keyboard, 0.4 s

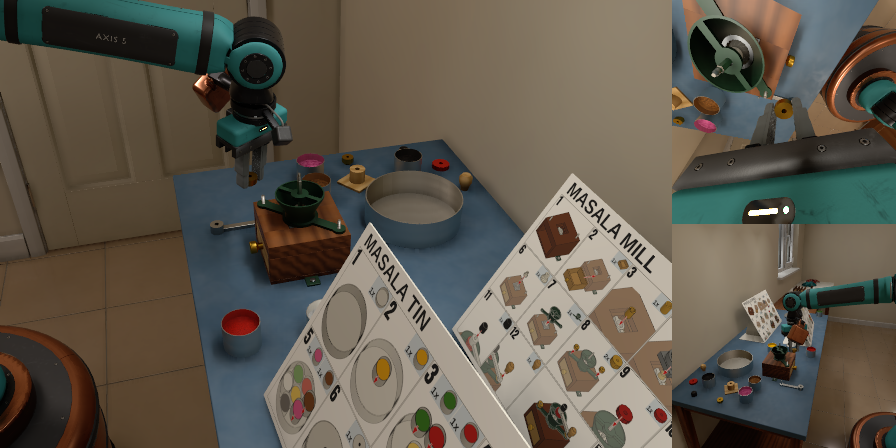R -138 586 954, -11 99 10, -65 0 -76, 23. Camera 747, 0 58 81, 100 -1 0

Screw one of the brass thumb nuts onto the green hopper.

> d6 w15 k2 q18 l4 x23
